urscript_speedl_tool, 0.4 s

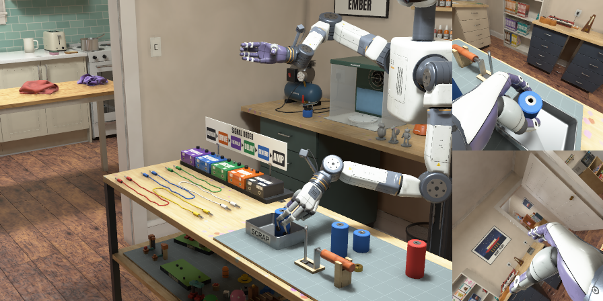R 110 260 2156, -42 -7 -90, -89 -14 43, 96, tips 15 -12 123, 21 106 124, 4 106 125, -13 107 122, -28 104 102. L 167 731 1761, -71 70 10, 13 -1 99, 54, tips 15 -12 124, 24 -80 125, 6 -82 125, -10 -42 57, -22 -41 52. Base. Camera 827, 0 28 96, 100 1 0

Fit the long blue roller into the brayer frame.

speedl(in_tool([0.000, 0.000, 0.000, 0.00, 0.00, 0.00]), a=5) # right
rq_move(0) # right
set_thumb([0.000, 0.000, 0.000]) # right
set_index([0.000, 0.000, 0.000]) # right
set_middle([0.000, 0.000, 0.000]) # right
set_ring([0.000, 0.000, 0.000]) # right
set_little([0.000, 0.000, 0.000]) # right
speedl(in_tool([0.000, 0.001, -0.007, 0.00, 0.00, 0.00]), a=5) # left
rq_move(79) # left
set_thumb([0.000, 0.012, 0.000]) # left
set_index([0.000, -0.013, 0.000]) # left
set_middle([0.000, -0.010, 0.000]) # left
set_ring([0.000, 0.001, 0.011]) # left
set_little([0.000, -0.001, 0.007]) # left
set_base([0.000, 0.000, 0.000])
